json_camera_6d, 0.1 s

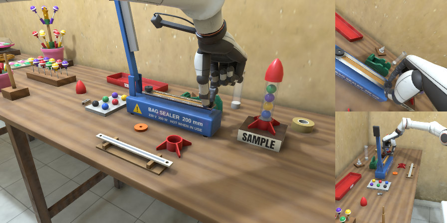R 118 -38 647, 0 91 42, 53 -36 77, 12, tips 21 42 176, 23 86 177, 10 63 99, -14 58 89, -30 58 79. Base. Camera 344, 0 -91 -42
{"arm": {"position": [0.118, -0.038, 0.647], "rotation": [-0.845, -0.225, 0.484, 0.534, -0.357, 0.766], "gripper": 0.012, "thumb": [0.021, 0.042, 0.176], "index": [0.023, 0.086, 0.177], "middle": [0.010, 0.063, 0.099], "ring": [-0.014, 0.058, 0.089], "little": [-0.030, 0.058, 0.079]}, "base": [0.000, 0.000, 0.000]}

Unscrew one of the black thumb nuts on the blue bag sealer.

{"arm": {"position": [0.117, -0.038, 0.647], "rotation": [-0.845, -0.225, 0.484, 0.534, -0.357, 0.766], "gripper": 0.000, "thumb": [0.019, 0.059, 0.172], "index": [0.025, 0.068, 0.172], "middle": [0.010, 0.063, 0.099], "ring": [-0.014, 0.058, 0.089], "little": [-0.030, 0.058, 0.079]}, "base": [0.000, 0.000, 0.000]}
